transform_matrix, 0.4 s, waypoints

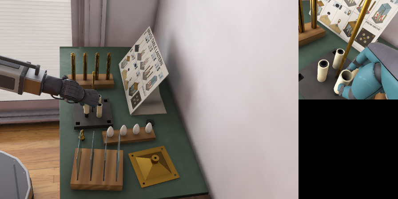R 620 -100 899, -5 33 -94, 99 12 -1, 5, tips 15 28 122, 16 63 122, 7 32 69, -8 28 64, -17 31 56. Base. Camera 348 -1104 1906, 38 63 -67, 91 -39 15
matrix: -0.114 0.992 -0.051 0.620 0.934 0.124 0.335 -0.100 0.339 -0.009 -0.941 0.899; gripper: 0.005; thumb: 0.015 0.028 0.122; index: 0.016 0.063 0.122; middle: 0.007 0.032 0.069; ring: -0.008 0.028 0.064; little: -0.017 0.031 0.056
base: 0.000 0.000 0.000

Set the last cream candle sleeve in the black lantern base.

matrix: -0.111 0.992 -0.058 0.621 0.933 0.125 0.336 -0.101 0.341 -0.017 -0.940 0.868; gripper: 0.000; thumb: 0.017 0.037 0.119; index: 0.018 0.053 0.120; middle: 0.007 0.033 0.069; ring: -0.008 0.029 0.064; little: -0.016 0.031 0.057
